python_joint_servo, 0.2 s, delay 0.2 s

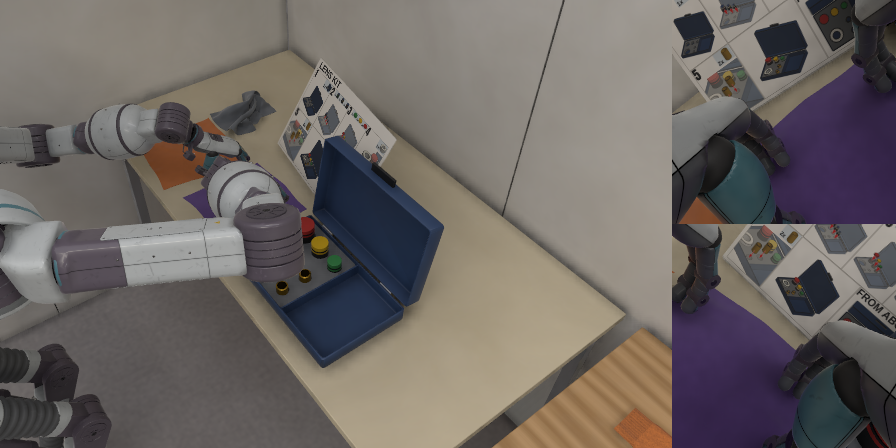R joints -55 141 61 115 41 -59 92, 713 -75 29, 0 0 -100, 100 8 1, 56, tips 21 20 153, 30 96 155, 6 96 154. L joints 66 36 -44 113 29 -83 40, 725 112 30, 1 0 -100, -98 18 -1, 56, tips 21 -20 153, 30 -96 155, 6 -96 154. Torso joints 418. Base. Camera 62 -1129 1263, 46 53 -72, 77 -64 2
right.servo_j([-0.966, 2.469, 1.064, 2.000, 0.723, -1.036, 1.603])
right.gripper.move(0.056)
right.move_thumb(0.021, 0.020, 0.153)
right.move_index(0.030, 0.096, 0.155)
right.move_middle(0.006, 0.096, 0.154)
left.servo_j([1.152, 0.629, -0.769, 1.980, 0.512, -1.440, 0.699])
left.gripper.move(0.056)
left.move_thumb(0.021, -0.020, 0.153)
left.move_index(0.030, -0.096, 0.155)
left.move_middle(0.006, -0.096, 0.154)
torso.move(0.418)
base.move(0.000, 0.000, 0.000)

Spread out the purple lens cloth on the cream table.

right.servo_j([-0.976, 2.473, 1.060, 1.995, 0.710, -1.032, 1.610])
right.move_thumb(0.021, 0.020, 0.154)
right.move_index(0.029, 0.096, 0.154)
left.servo_j([1.144, 0.629, -0.771, 1.975, 0.505, -1.430, 0.699])
left.move_thumb(0.021, -0.020, 0.154)
left.move_index(0.030, -0.097, 0.154)
